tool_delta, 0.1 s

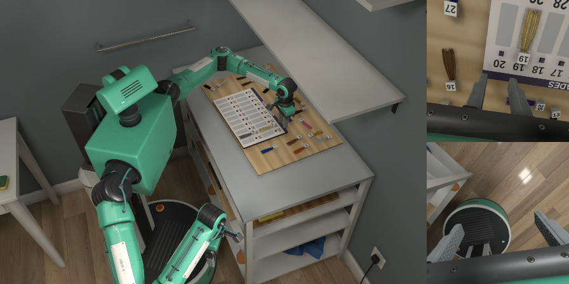R -80 1285 670, 1 100 -1, -29 -1 -96, 110. L 236 1325 1330, -1 100 -1, -38 0 93, 32. Base. Camera 1389, -5 73 68, 100 7 0

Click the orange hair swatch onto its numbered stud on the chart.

R500500500500500500500 L450456500501499503500 B500500500
